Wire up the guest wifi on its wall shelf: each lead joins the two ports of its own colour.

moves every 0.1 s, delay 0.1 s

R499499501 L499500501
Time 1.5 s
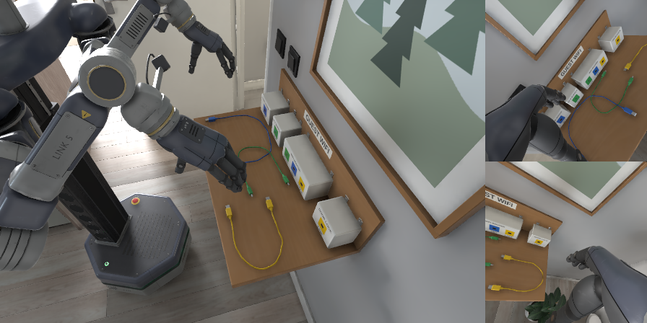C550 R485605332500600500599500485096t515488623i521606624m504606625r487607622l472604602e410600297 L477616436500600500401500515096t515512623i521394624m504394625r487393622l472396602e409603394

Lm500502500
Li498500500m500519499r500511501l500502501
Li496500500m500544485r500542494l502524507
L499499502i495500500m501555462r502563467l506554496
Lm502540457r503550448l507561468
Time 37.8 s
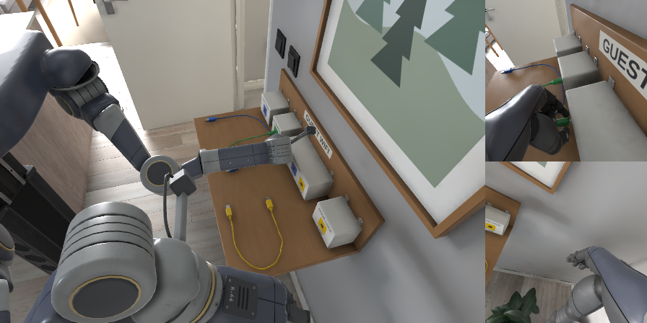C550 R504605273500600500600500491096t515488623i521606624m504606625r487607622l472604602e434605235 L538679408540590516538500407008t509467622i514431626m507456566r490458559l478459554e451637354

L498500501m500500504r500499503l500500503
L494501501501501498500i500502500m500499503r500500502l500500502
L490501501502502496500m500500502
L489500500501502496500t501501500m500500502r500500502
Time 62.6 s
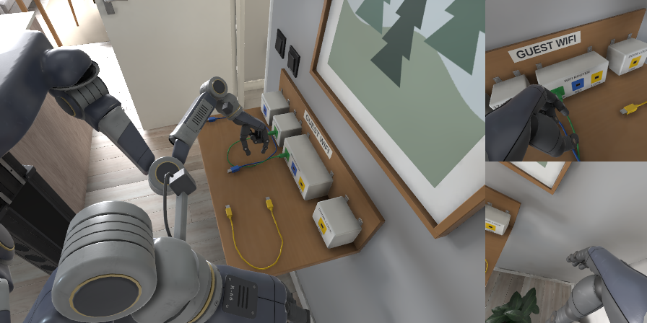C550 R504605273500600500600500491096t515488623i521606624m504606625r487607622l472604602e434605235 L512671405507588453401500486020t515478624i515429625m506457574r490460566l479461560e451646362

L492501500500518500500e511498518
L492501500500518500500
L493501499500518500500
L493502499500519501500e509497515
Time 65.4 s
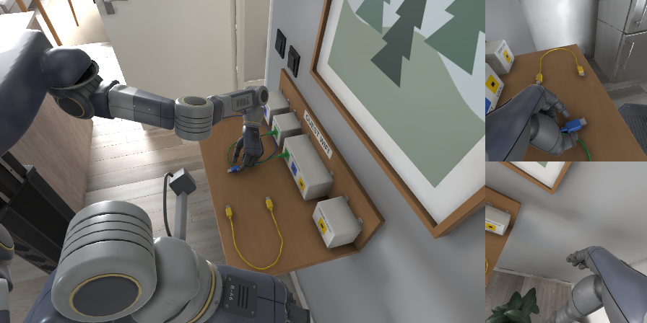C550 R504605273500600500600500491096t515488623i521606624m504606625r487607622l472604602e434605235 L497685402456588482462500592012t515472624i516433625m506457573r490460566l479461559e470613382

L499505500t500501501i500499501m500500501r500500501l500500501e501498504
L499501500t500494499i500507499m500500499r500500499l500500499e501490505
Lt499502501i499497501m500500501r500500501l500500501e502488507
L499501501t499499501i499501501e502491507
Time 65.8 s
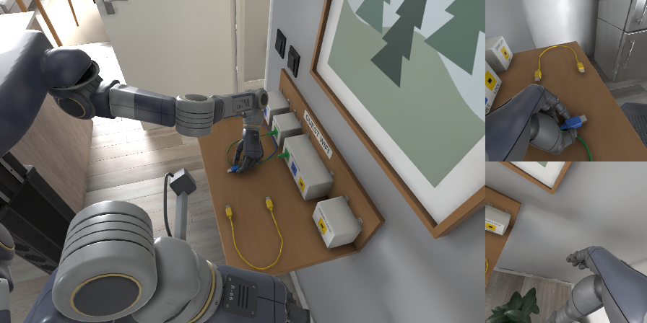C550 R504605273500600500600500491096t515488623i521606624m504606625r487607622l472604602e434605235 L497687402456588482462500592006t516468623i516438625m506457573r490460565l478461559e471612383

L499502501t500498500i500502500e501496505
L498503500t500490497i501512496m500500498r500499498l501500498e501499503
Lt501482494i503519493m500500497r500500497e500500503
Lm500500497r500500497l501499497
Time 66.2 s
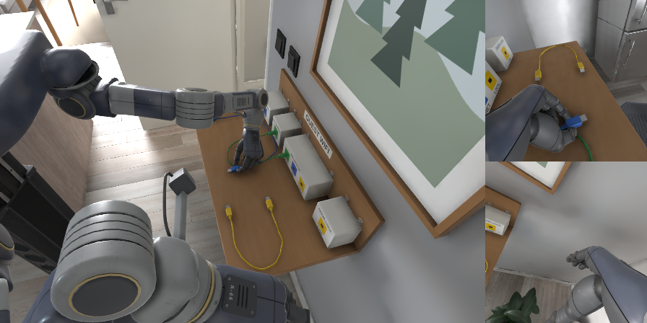C550 R504605273500600500600500491096t515488623i521606624m504606625r487607622l472604602e434605235 L497688402456588483462500593004t516467623i516440624m506457572r490459565l479461558e471608385

Lm500500497r500500497l501499497
L498501499m500500497r500500497
L498498500500499500500m500500497r500500497l500500498
L499494500499497500500t501482494i503516494m500500497r500500497l500500498
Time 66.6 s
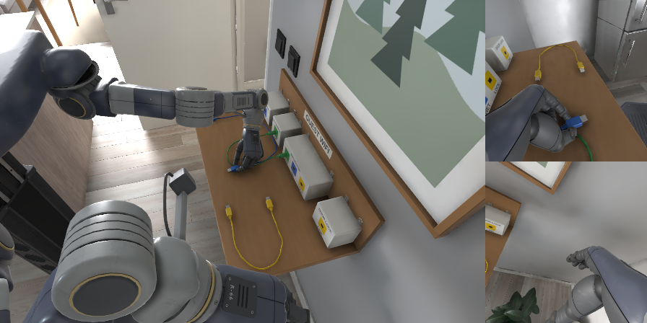C550 R504605273500600500600500491096t515488623i521606624m504606625r487607622l472604602e434605235 L497687402456588483462499593003t516467624i516441624m506457569r490460561l479460555e471608385

L500490500499495500500
L500488500500490500500m500500497r500499497l500499498
L499489501500485500500
L500490501500482500500
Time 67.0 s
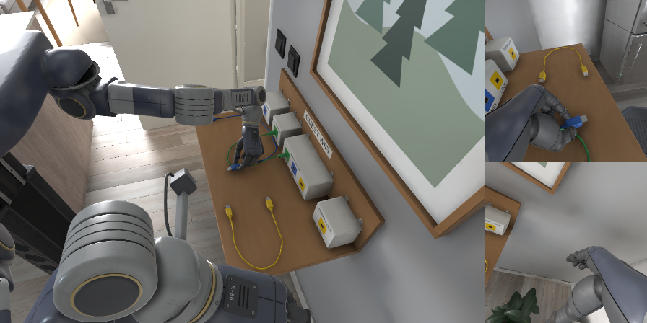C550 R504605273500600500600500491096t515488623i521606624m504606625r487607622l472604602e434605235 L497684402459588477451500587003t516466624i516440625m506456565r490459558l479459553e471604384

L500490501500481500500m500499498r499499499l500499499e498485497
L500490501500481500500e497486494
L500490500500481500500e496491489
L501491499500481500500m500499499r500499499e496491490
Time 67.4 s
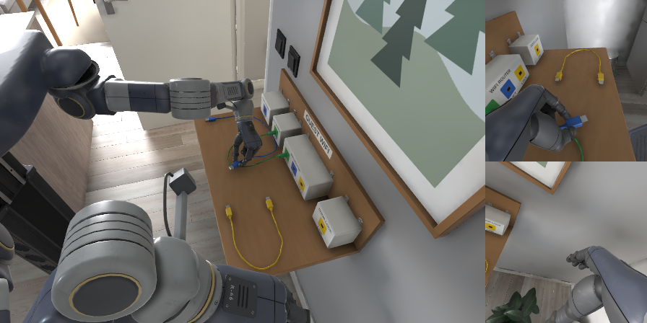C550 R504605273500600500600500491096t515488623i521606624m504606625r487607622l472604602e434605235 L498680402466588468431500573003t516466624i516440625m506456563r490458557l478458551e470599382

L502491499500481500500
L503492499500481500500
L504493498501481499500
L505494497501481500500
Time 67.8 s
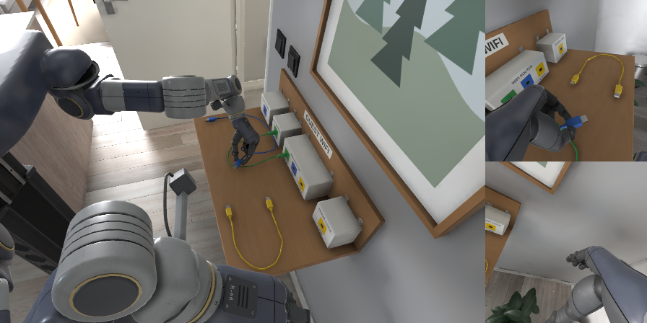C550 R504605273500600500600500491096t515488623i521606624m504606625r487607622l472604602e434605235 L500676401476588459413500550003t516466624i516440625m507455562r490457556l478458551e468594377

L505495497500481500500e493489489
L505496497500481500500e492488488
L506497496500481500500e491489486
L506498495500481500500e490491484
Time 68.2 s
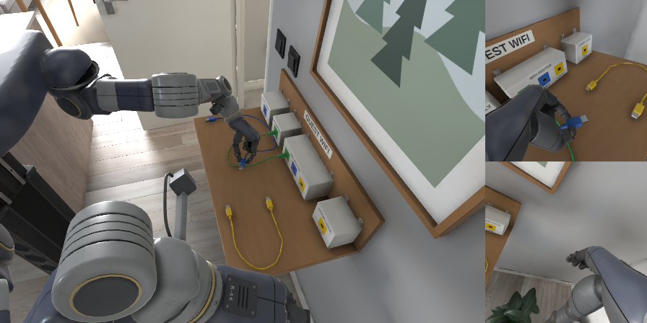C550 R504605273500600500600500491096t515488623i521606624m504606625r487607622l472604602e434605235 L503674399491588454402499519003t516466624i516440625m507455562r490457556l478458551e463588370

L506498496500481500500
L506498496500481500500e487499476
L506499495500481499500e485504471
L506500495501481499500
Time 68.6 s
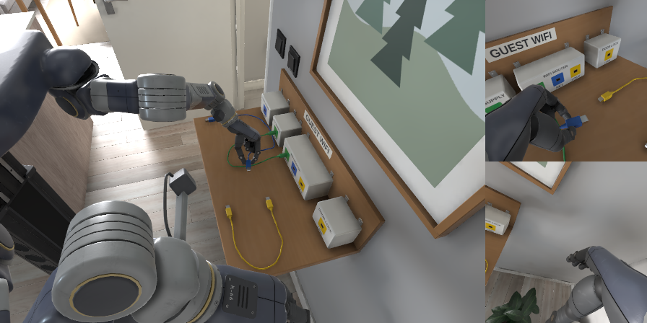C550 R504605273500600500600500491096t515488623i521606624m504606625r487607622l472604602e434605235 L506673397502588453400499493003t516466624i516440625m507455562r490457556l478458551e459586363

L506499495501481500500
L506500495500481500500
L506500496500481500500e481505476
L506500497500481500500e478514470
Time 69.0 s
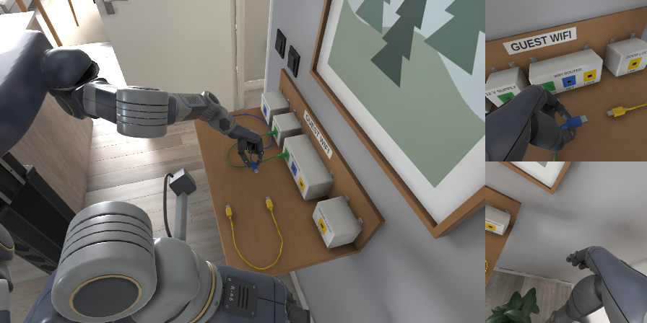C550 R504605273500600500600500491096t515488623i521606624m504606625r487607622l472604602e434605235 L510673394516588456406500465003t516466624i516440625m507455562r490457556l478458551e452586353

L507500496500481500500e477517471
L507501495500481499500e476517473
L507501496500481499500e477514477
L507501497500481500500e481508484
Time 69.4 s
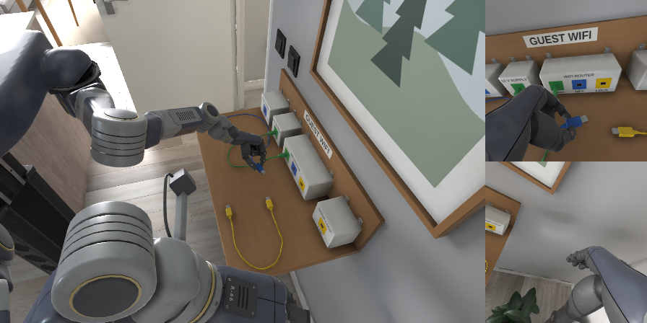C550 R504605273500600500600500491096t515488623i521606624m504606625r487607622l472604602e434605235 L514674393528588462420500440003t516466624i516440625m507455562r490457556l478458551e442592341

L506501498500484500500e487503491
Le491510492
L500500501500498500500e493523492
L499500501e492532491
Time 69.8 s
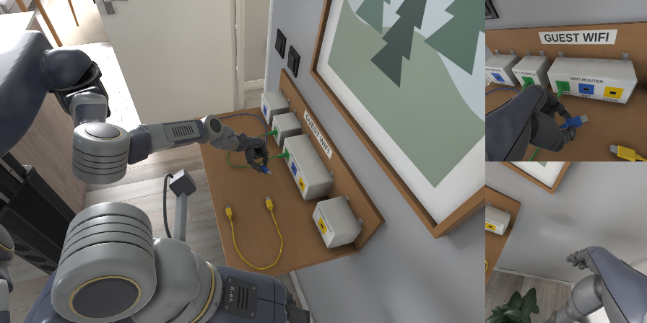C550 R504605273500600500600500491096t515488623i521606624m504606625r487607622l472604602e434605235 L517674392536588469435500424003t516466624i516440625m507455562r490457556l478458551e435596336

Le490538491
Le490538493
Le490539496
Le490541499
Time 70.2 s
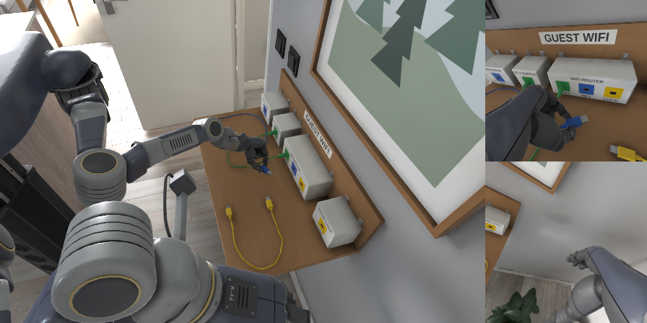C550 R504605273500600500600500491096t515488623i521606624m504606625r487607622l472604602e434605236 L517674391535588469435500424003t516466624i516440625m507455562r490457556l478458551e431611332

Le490544503
Le490544506
Le491542509
Le492541512
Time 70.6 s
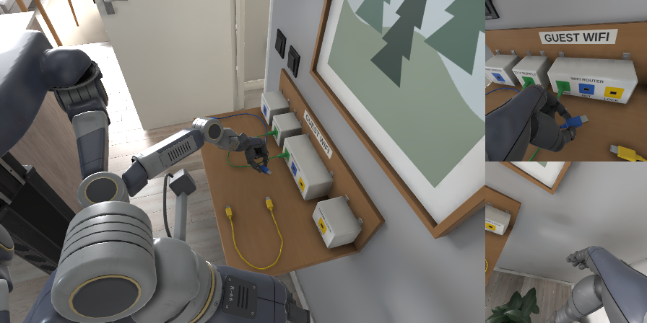C550 R504605273500600500600500491096t515488623i521606624m504606625r487607622l472604602e434605235 L517674391535588469435500424003t516466624i516440625m507455562r490457556l478458551e426630333

Le493540516
Le493539519
L500499501500498500500e494536520
L503500500500492500500e494523513
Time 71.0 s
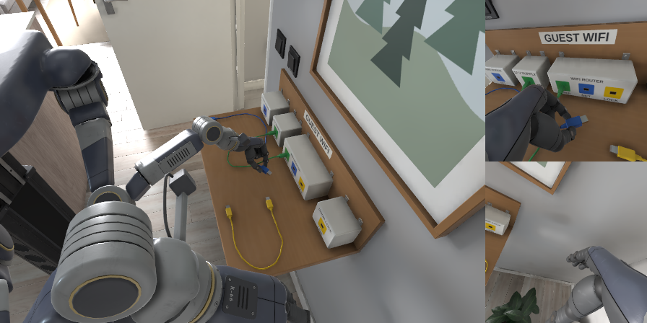C550 R504605273500600500600500491096t515488623i521606624m504606625r487607622l472604602e434605235 L517674391535588469435500424003t516466624i516440625m507455562r490457556l478458551e422647339

L506502499500485500500
L507502498500481499500
L508502497500480499500
L508502499500481500500
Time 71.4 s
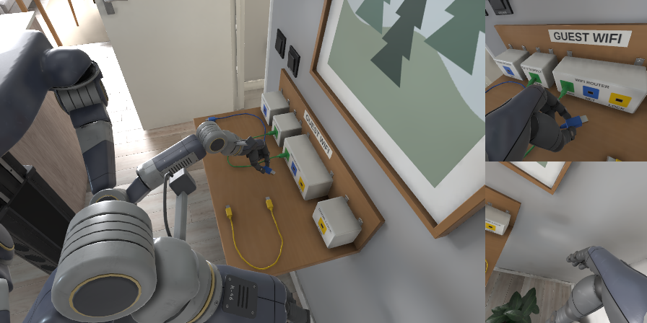C550 R504605273500600500600500491096t515488623i521606624m504606625r487607622l472604602e434605235 L520675391542588479454500411003t516466624i516440625m507455562r490457556l478458551e420650340

L508503500500481500500
L508504501500480499500
L508503500500480499500
L507504501499481500500
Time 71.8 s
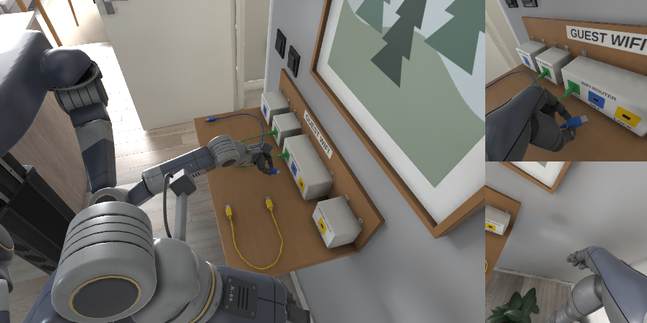C550 R504605273500600500600500491096t515488623i521606624m504606625r487607622l472604602e434605235 L524677391546588492481500402003t516466624i516440625m507455562r490457556l478458551e423648340

L507504501499481500500
L507504501500481500500
L507504501500482500500
L507503501500486500500
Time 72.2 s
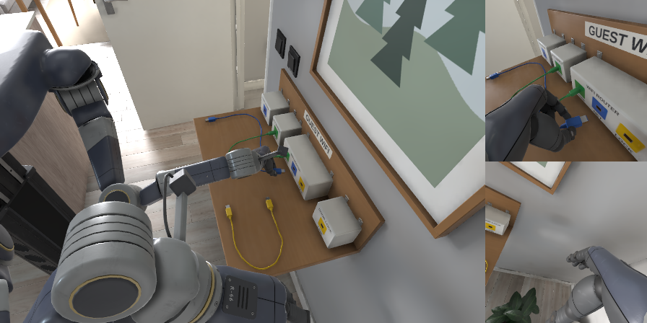C550 R504605273500600500600500491096t515488623i521606624m504606625r487607622l472604602e434605235 L527679391546588505510500400003t516466624i516440625m507455562r490457556l478458551e431646343

L506502501500491499500
L502501501499496499500
L500501501499499500500
hold
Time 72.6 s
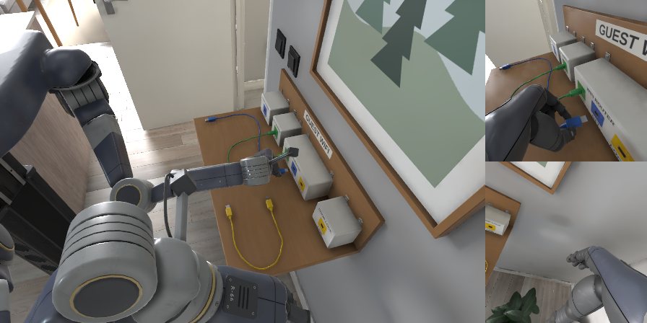C550 R504605273500600500600500491096t515488623i521606624m504606625r487607622l472604602e434605235 L530680391546588510521500402003t516466624i516440625m507455562r490457556l478458551e434645344

hold
L504499501498496497500
L509499502497492494500e511493503
L509499503498494495500
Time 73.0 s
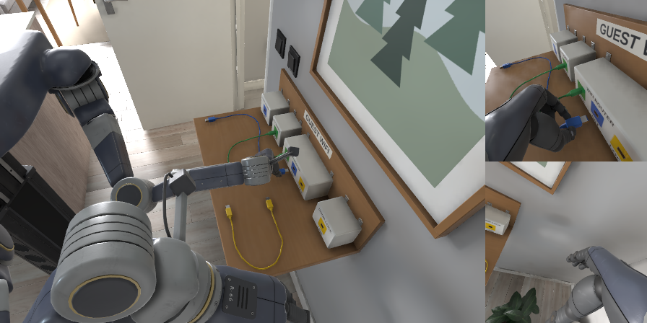C550 R504605273500600500600500491096t515488623i521606624m504606625r487607622l472604602e434605235 L531680391547588510524499403003t516466624i516440625m507455562r490457556l478458551e436644345

L506499503
L504499502
L503500502
L503499502500499500500
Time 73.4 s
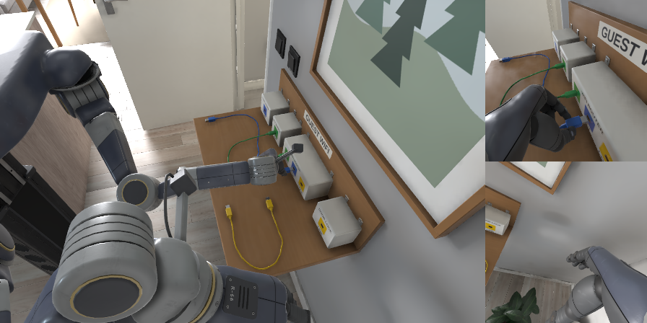C550 R504605273500600500600500491096t515488623i521606624m504606625r487607622l472604602e434605235 L534680392550586511529496404003t516466624i516440625m507455562r490457556l478458551e439642346

L503499502500498500500
L503499501500497500500
L503499502500496499500
Lt504483494
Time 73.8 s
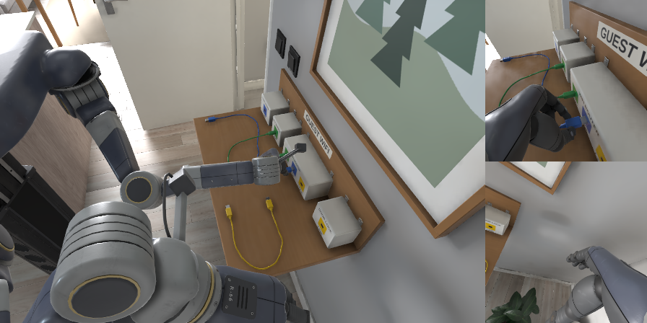C550 R503605273500600500600500491096t515488623i521606624m504606625r487607622l472604602e434605235 L536680392549586513532496405003t515466623i516440625m507455562r490457556l478458551e441641347

L502500501
hold
hold
L503500501500497500500t505479492i503521491
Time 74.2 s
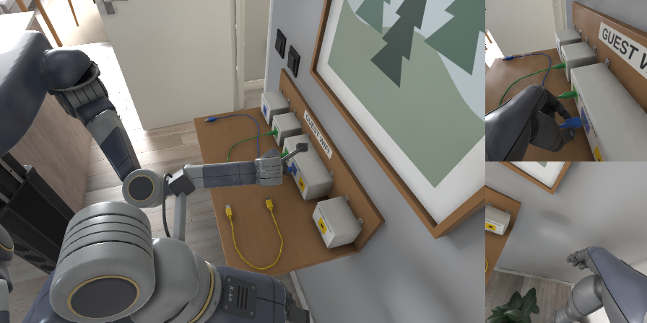C550 R503605273500600500600500491096t515488623i521606624m504606625r487607622l472604602e434605235 L536679392550586514534496406003t514465623i516440625m507455562r490457556l478458551e442641348

L505500501500493500500t506470487i505529486m500500501
L507500502499492500500t507469486i506530485
L508500502500493499500t507469485
L509500502500494499500i506531484
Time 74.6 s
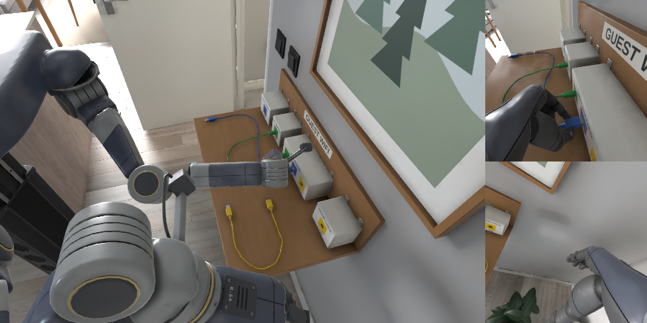C550 R503605273500600500600500491096t515488623i521606624m504606625r487607622l472604602e434605235 L537680392548586518542496409002t513464623i516440625m507455563r490457556l478458551e446639350

L510501502500495499500
L510500502
L509499502t507471487m500500499
L508500501
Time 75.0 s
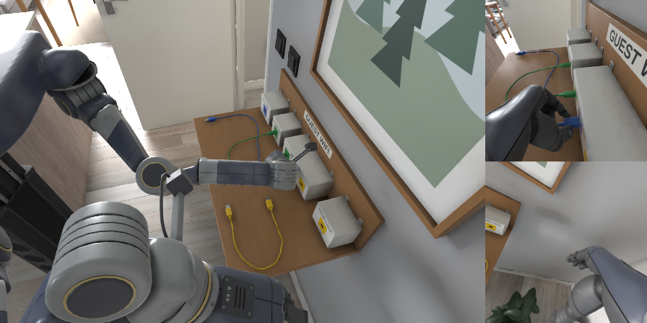C550 R503605273500600500600500491096t515488623i521606624m504606625r487607622l472604602e434605236 L539679392546586522548496413001t512462622i516439625m507455563r490457556l478458551e451636354

L507502501
L507502500
L506501500t509474488
L506501500
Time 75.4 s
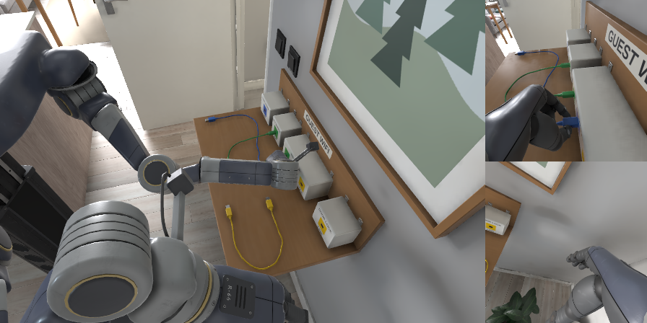C550 R503604273500600500600500491096t515488623i521606624m504606625r487607622l472604602e434605236 L540679392546586522549496413000t510460622i516437625m507455562r490457556l478458551e452636354

hold
hold
L502502501499505499500t510477490i506533485
L498502502499508499500t509481492i505530487
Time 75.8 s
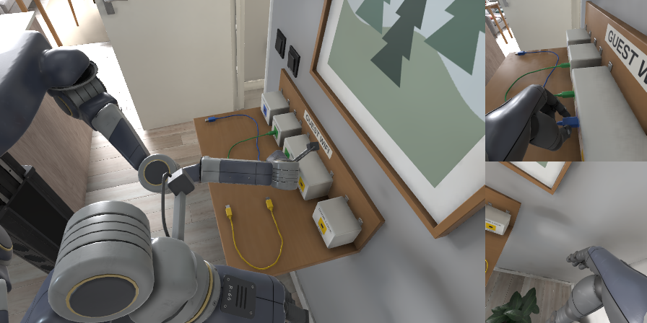C550 R503605273500600500600500491096t515488623i521606624m504606625r487607622l472604602e434605236 L540679392546586522549496413000t509460622i516437625m507455562r490457556l478458551e452636354

L496501503500508500500t509482493i505527489
L495501503500507500500t507483493i504525490e489505492
Li504523491e493502495
L497501502t506482493
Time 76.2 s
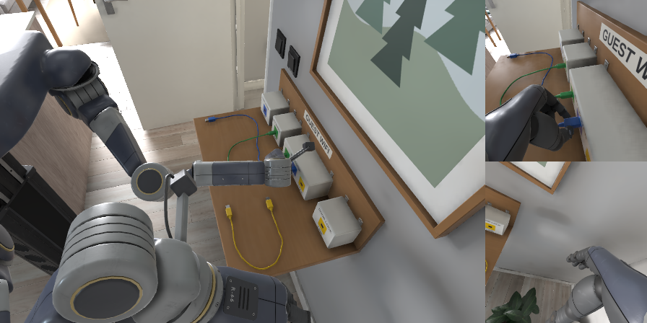C550 R504605273500600500600500491096t515488623i521606624m504606625r487607622l472604602e434605235 L539679392549586517540496408002t512463623i515439625m507455562r490457556l478458551e446639350

Lt505482494i503521492
Lt505482494i504520493
Lt503486496i502514495
Lt501495498i500505498
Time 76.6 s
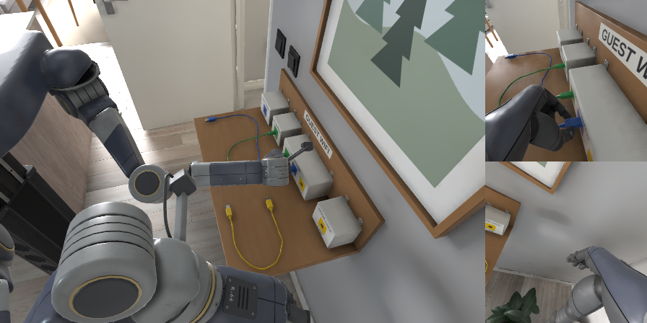C550 R504605273500600500600500491096t515488623i521606624m504606625r487607622l472604602e434605235 L538679393549586516539496408003t514465624i517440625m507455562r490457556l478458551e446639350

Lt499500500i499499500
Lt500502500i499498500
L498500501t500503500i499497500
Lt500503500i499496500
Lt501510500i500491500m500501505r500500503l501502502
Li500493500m500501504r500501504l500501502
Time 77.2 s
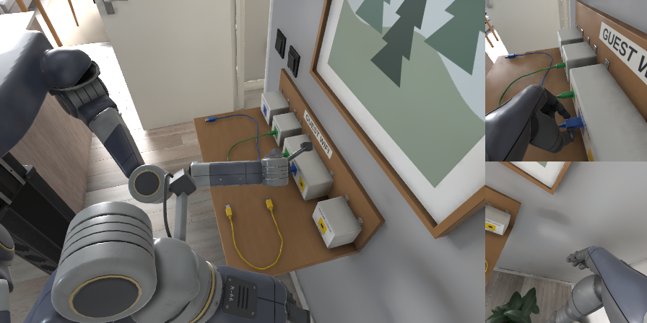C550 R504605273500600500600500491096t515488623i521606624m504606625r487607622l472604602e434605235 L538680393549586516539496408008t513469624i515436625m507455562r490457556l478458551e445639350

Lm500501508r500502507l500502505
Lt501502500m500501507r500501504
Lm500500506r500500504
L499498501m500500503r500500502l501500502
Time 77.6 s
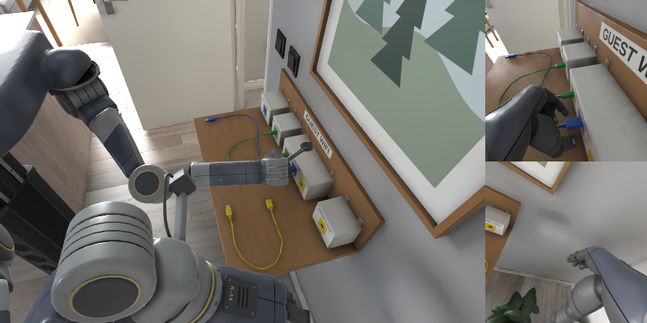C550 R504605273500600500600500491096t515488623i521606624m504606625r487607622l472604602e434605235 L538680393549586516539496408020t514477624i515429625m507457570r490459562l478460556e445639350

L498495501m500500502r500500502
L495486500r500500502l500500502
L491478499500501500500l500500502
L489476502500506500500r500501501
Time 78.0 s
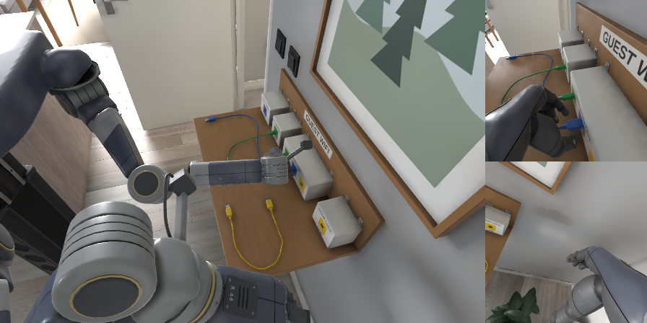C550 R504605273500600500600500491096t515488623i521606624m504606625r487607622l472604602e434605235 L537677393549586516539496408020t515477624i515429625m507457574r490459565l479461558e445638349

L487477506500511500500e485499487
L483479514500515501500e483499486
L480481522501517501500e483501488
L479484527501518501500e486502491
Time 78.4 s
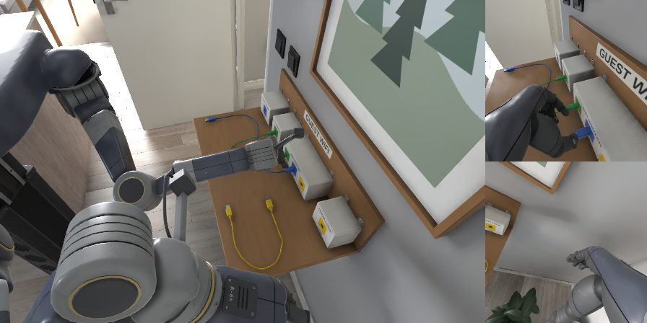C550 R504605273500600500600500491096t515488623i521606624m504606625r487607622l472604602e434605235 L531666396550586507521496402020t515477624i515429625m507457574r490460566l478461559e436638342

L479487529501518501500e490499493
L479489529501518501500
L478489530501519501500
L478490531501519501500
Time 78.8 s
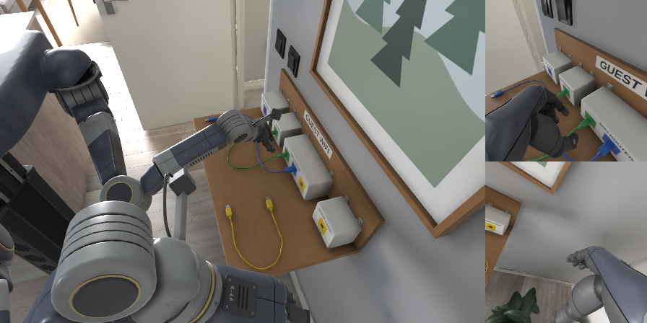C550 R504605273500600500600500491096t515488623i521606624m504606625r487607622l472604602e434605235 L522661407549587494494497400020t515477624i515429625m507457574r490460566l478461559e433637339

L479491531501518501500
L480492530502518501500
L480492530502519501500
L480491529501518501500
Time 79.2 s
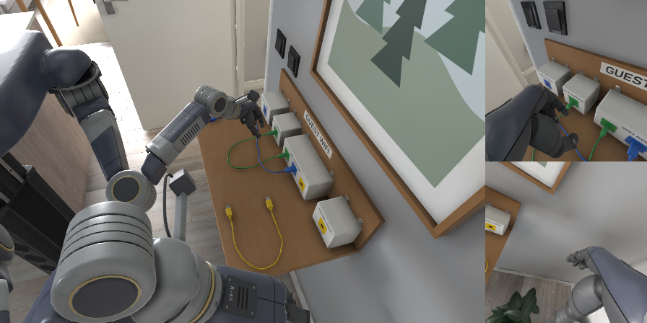C550 R504605273500600500600500491096t515488623i521606624m504606625r487607622l472604602e434605235 L514657419546587484470498404020t515477624i515429625m507457574r490460566l478461559e438635341

L481491527501517501500
L484493523501515500500
L488495519501512500500
L493497511501507500500
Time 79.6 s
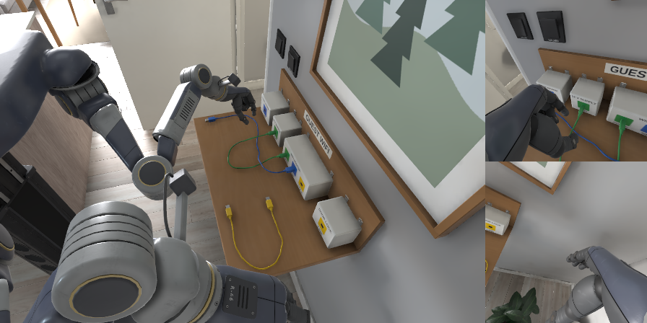C550 R504605273500600500600500491096t515488623i521606624m504606625r487607622l472604602e434605235 L507654430540588475448499415020t515477624i515429625m507457574r490460566l478461559e450633351

hold
hold
hold
hold
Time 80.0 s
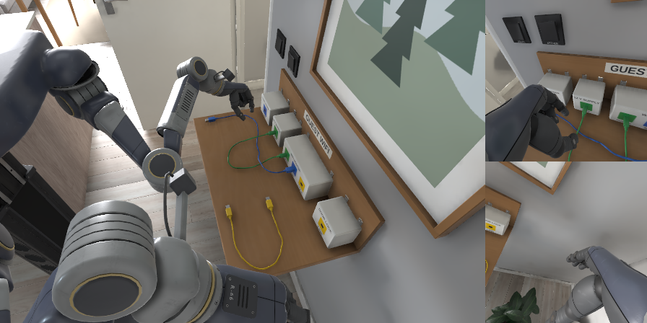C550 R504605273500600500600500491096t515488623i521606624m504606625r487607622l472604602e434605235 L505653432539588473442500418020t515477624i515429625m507457574r490460566l478461559e453632354

hold
L499501501
hold
hold
